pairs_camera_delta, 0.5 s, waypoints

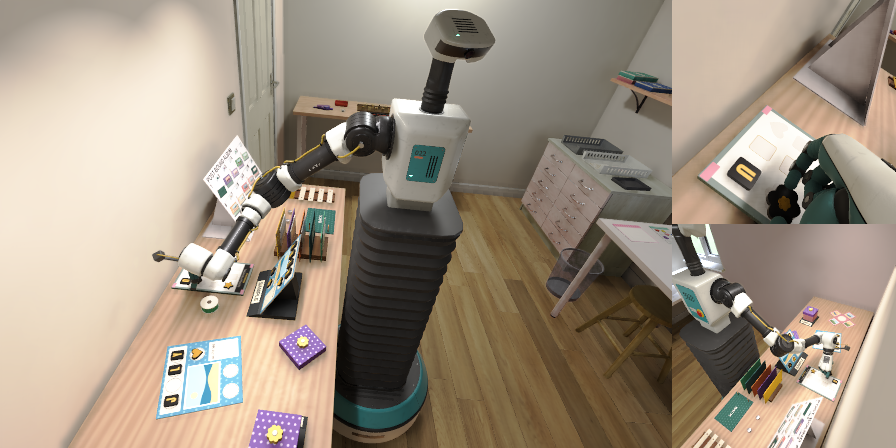R -458 190 1133, -25 80 55, -6 -58 81, 16, tips 18 25 107, 18 67 108, 6 45 63, -10 42 57, -22 41 51. Base. Camera 888, 9 -81 -59

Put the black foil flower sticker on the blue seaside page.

position x=+0 y=+15 z=-55 rotation rx=-0.2 ry=-17.4 rz=-14.0 grip=-15 thumb thumb_x=+1 thumb_y=+12 thumb_z=-5 index index_x=+1 index_y=-11 index_z=-4 middle middle_x=+0 middle_y=+0 middle_z=+0 ring ring_x=+0 ring_y=+2 ring_z=-1 little little_x=+0 little_y=+1 little_z=-1 | base forward=+0 left=+0 turn_left=+0.0
